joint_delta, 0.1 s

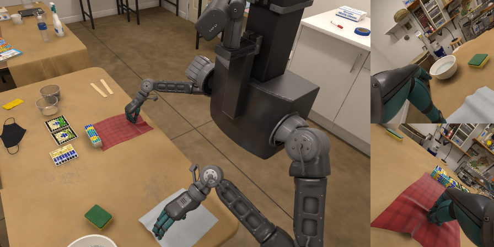R joints -46 18 55 107 74 -60 -48, 192 -607 15, 3 1 -100, 100 -3 3, 0, tips 14 46 125, 22 51 126, 4 48 125, -13 47 122. L joints 28 39 -63 138 -6 -94 69, 412 84 162, 26 0 -97, -97 0 -26, 96, tips 15 12 123, 21 -106 124, 4 -106 125, -13 -107 122. Torso joints 329. Base. Camera 670 470 1019, -46 -59 -66, -81 59 4

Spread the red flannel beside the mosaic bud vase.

R490503515521504487517501t504529486i497480491m501493496r500501500 L500499500500500500500500 B500500500
